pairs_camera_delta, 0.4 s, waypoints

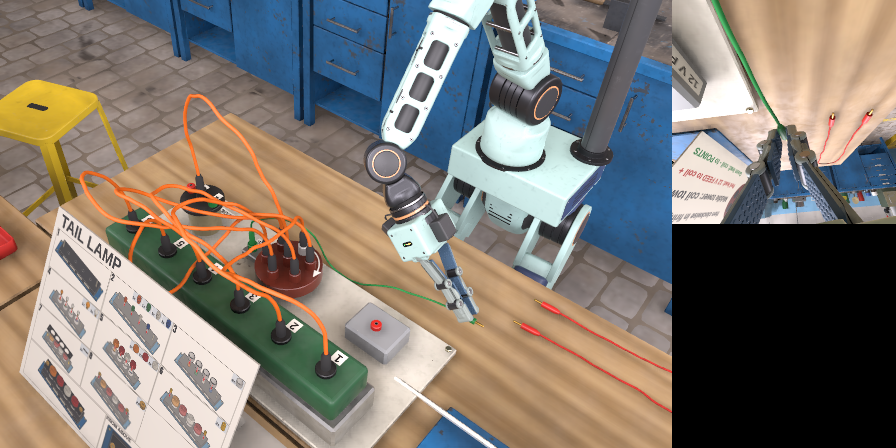R 215 139 1079, 49 85 18, 57 -47 67, 9. Base. Camera 905, 2 -73 -68

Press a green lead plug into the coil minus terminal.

position x=-88 y=-98 z=-10 rotation rx=-10.9 ry=-24.7 rz=+9.4 grip=-9 | base forward=+0 left=+0 turn_left=+0.0
